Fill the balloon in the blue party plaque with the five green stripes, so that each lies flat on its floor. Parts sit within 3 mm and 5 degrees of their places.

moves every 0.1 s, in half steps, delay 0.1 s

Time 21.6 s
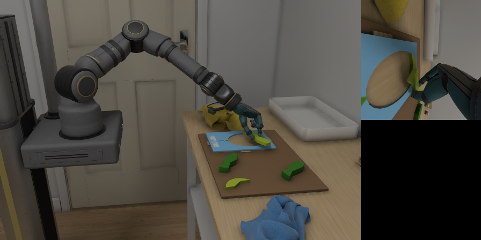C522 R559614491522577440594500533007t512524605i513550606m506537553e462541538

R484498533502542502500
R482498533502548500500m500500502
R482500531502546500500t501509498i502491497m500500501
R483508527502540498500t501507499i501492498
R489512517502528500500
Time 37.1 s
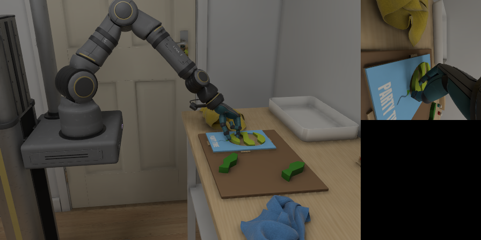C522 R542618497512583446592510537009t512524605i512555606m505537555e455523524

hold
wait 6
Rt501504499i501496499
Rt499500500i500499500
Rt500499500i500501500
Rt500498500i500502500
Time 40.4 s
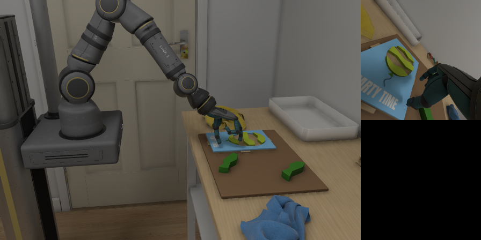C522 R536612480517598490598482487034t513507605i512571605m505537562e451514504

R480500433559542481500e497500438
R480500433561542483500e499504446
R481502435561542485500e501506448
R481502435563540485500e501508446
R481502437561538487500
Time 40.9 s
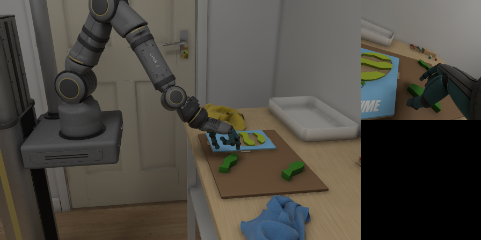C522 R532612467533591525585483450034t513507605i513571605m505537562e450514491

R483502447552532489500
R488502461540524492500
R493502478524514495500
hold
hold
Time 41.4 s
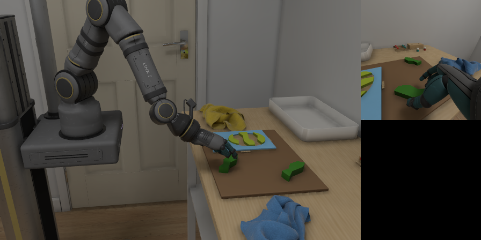C522 R530612457547575546571499429034t513507605i512571605m505537562e451516482

R500500498500502500500
hold
hold
hold
hold
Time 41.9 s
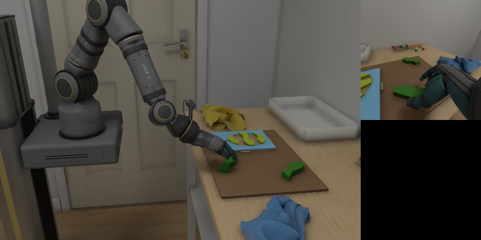C522 R529612457548574547570500428034t513507605i512571605m505537562e451516482

hold
hold
hold
R502500502
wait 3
R508504508t500503500i500498500
R515510513t500505500i500496500
R519518515t500505500i500496500
R517522513t500504500i500495500
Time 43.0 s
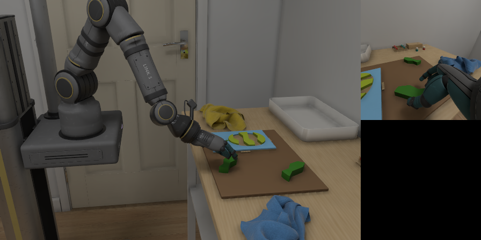C522 R530613458548574547570500428031t513509605i513570605m505537562e452517482

R513524509t500504500i500495500
R506522506i500495500
R502516502t500504500i500494500
R502512500t500504500i500494500
Rt500504500i500494500
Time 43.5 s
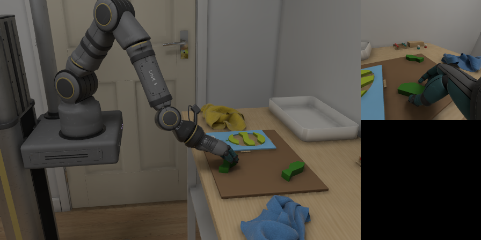C522 R533617460548574547570500428022t513515605i513562606m505537562e456520482

Rt500505500i500494500
R500500500t499505500i500494500
Rt500505500i500498500
R500500500502498500500t500506498i501492498
Rt501512496i502486495m500500497
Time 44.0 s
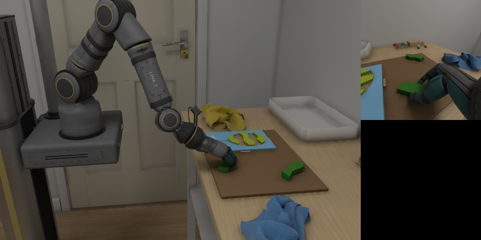C522 R533618460548574547570499428014t513520605i512557606m505537562e456520482

Rt501518494i503481493
R500498500500500500500
R500488500t502519495m500500497
R500468500
R504458506500498500500m500500497
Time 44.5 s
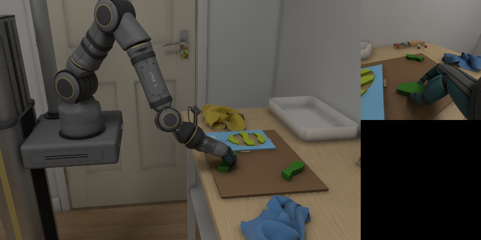C522 R533617460548574547570500429013t513520604i513554605m506537558e456520481

R511458515498492498500
R524472535498484496500m500500497
R541486556498472492500
R554494575497464490500
R563498585497458490500m500501498
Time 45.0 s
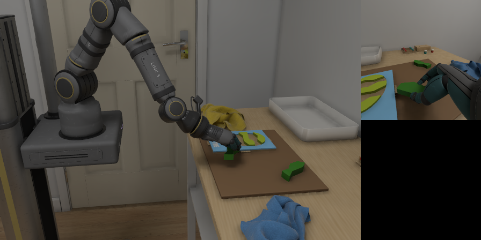C522 R537611467545573551578497437013t513520604i513554605m506537554e453517483

R565498589497456488500
R565500591497456488500
R565500593497456486500
R563500591497456486500
R556502581499462488500
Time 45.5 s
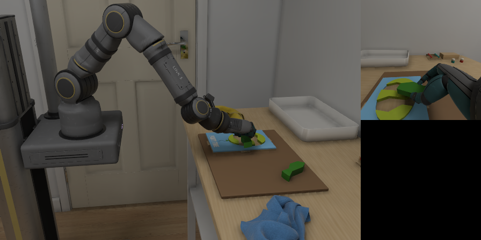C522 R551610487532571562593488465013t513520604i513554605m506538553e461523483

R545506566500470492500
R530510544502480494500
R517512523500488496500
R506510508
R502506502
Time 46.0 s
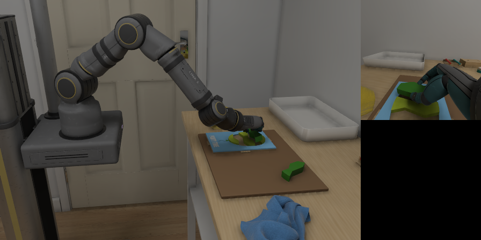C522 R558612498524570567597483483013t513520604i513554605m506538553e468531483

hold
hold
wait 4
R500502500
R500506500
R500510502500502502500
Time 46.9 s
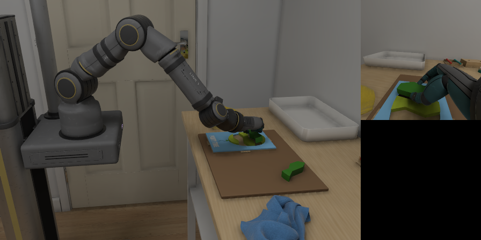C522 R559613498524570567597483483013t513520604i513554605m506538553e469531483

R498508500
R494506500
R496502500501500510500
R502502500499500522500
R508500500493500526500
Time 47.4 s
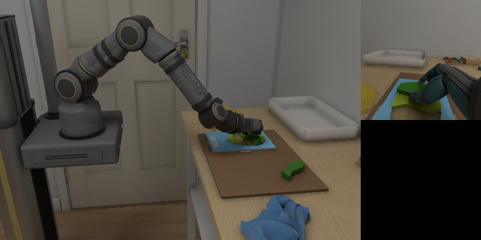C522 R558615499522571567598486483013t513520604i513554605m506538553e469532483

R510500497489500525500
R508500500489500517500
R504502500490500509500
R500502504
R500502504
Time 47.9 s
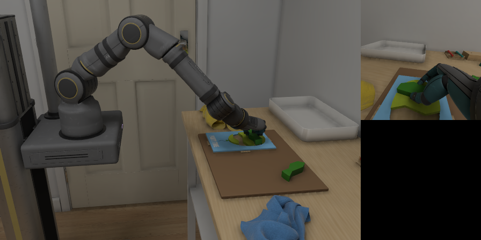C522 R559615499511577563599499483013t513520604i513554605m506538553e469531487

R500502502502500500500
R500504500506500500500
R500504498508500500500
R500504498508500502500
R500502498
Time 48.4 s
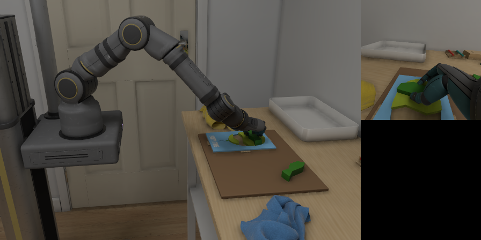C522 R559616499511575565599500483013t513520604i513554605m506538553e470532486

hold
R500500498
hold
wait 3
Rt501511497i502490497
Rt500502500i500498500
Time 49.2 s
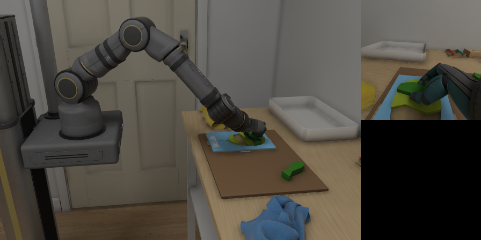C522 R559616499511574566599500483014t513520604i513555605m506538553e470533486

Rt500499500i500501500
Rt500498500i500501500
Rt500498500i500502500
Rt500498500i500502500
Rt500495500i500508500m500499503
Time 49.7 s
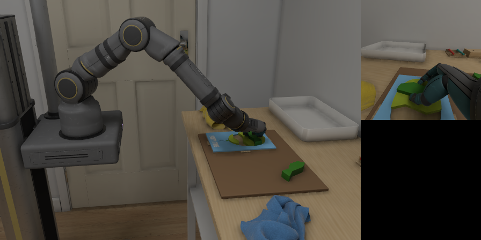C522 R559616499511574566599500483018t513517605i513557605m506538553e470533486

Rt500496500i500507500m500500505
Rt500498500m500500505
Rm500500505
Rm500499504
Rm500499504
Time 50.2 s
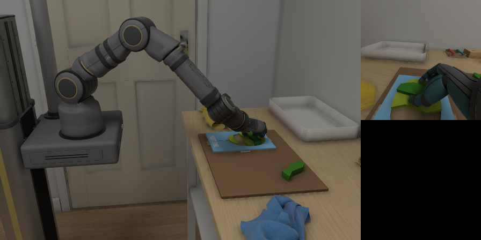C522 R559616499511574566599500483024t513514605i513564605m506537559e470533486

hold
hold
R500486500t500496500i500504500
R500474498502502500500t500491500i500509500
R503470486502508500500
R506478468502516500500
